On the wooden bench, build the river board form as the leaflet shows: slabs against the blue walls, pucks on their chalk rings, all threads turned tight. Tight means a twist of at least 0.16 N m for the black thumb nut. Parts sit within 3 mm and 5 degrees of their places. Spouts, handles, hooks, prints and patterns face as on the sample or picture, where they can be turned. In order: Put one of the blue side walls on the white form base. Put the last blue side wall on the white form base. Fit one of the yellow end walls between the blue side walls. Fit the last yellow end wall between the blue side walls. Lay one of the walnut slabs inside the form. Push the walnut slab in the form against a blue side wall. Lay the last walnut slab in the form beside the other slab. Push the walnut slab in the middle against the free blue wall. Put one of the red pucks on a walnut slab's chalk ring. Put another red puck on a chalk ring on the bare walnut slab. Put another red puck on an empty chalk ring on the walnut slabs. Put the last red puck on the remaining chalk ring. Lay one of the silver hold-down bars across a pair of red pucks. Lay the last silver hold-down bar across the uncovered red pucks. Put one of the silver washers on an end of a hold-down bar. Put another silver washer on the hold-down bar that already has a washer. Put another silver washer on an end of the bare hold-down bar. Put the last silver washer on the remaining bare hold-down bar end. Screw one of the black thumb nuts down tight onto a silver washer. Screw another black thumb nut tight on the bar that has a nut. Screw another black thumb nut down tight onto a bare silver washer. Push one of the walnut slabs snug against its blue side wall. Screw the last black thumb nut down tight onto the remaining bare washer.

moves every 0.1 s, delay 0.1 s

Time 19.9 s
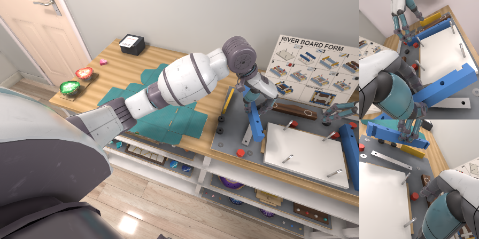C554 R654631336500600500433500574119t521486652i530630654m506630655e656581211 L577628358500600500400500500017t522460653i530423654m505422654e450620341

L527500471501479500500e531518481
L528500470501479500500
L528500470500480500500
L528499470500480500500
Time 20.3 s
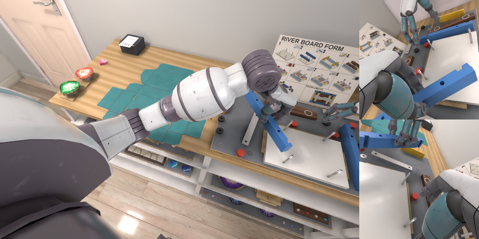C554 R654631336500600500433500574119t521486652i530630654m506630655e656581211 L588627346500600500404500471017t522460653i530423654m505422654e462627334

L527500471501480500500
L527500471501480500500e536503486
L528500470501480500500e534492498
L528499471501480500500e535483508
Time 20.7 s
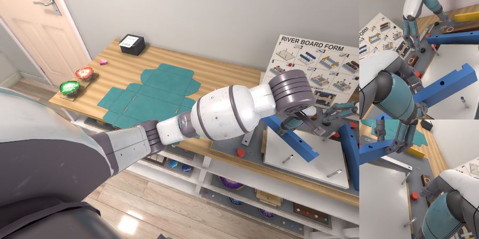C554 R654631336500600500433500574119t521486652i530630654m506630655e655581211 L599627335500600500416500445017t522460653i530423654m505422654e477631326

L527501471500480500500e537481509
R500501500500499500500 L527501471500479500500e541486499
L528499471500479500500e546493484
L528498470500480500500
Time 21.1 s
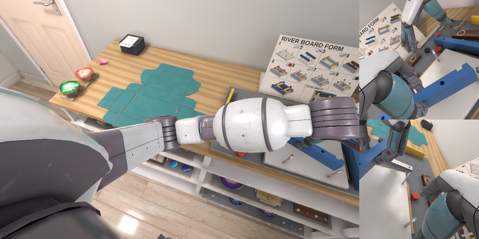C554 R654631336500600500432500574119t521486652i530630654m506630655e656581211 L610628324500600500435501424017t522460653i530423654m505422654e492624328

L525500473500482501500
L522500475500484501500e538493480
L518500481500487500500e530486494
L513499487500490500500e522483503
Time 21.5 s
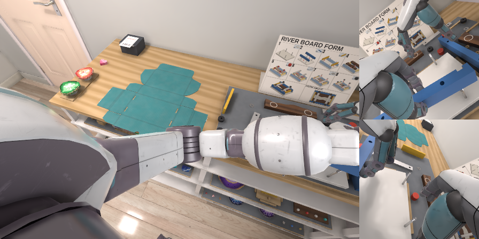C554 R654631336500600500432500573119t521486652i530630654m506630655e655581211 L620628313500600500458500409017t522460653i530423654m505422654e509623319

L507503493500494500500e512487506
L503503497e505491507
L500503499e500496505
hold
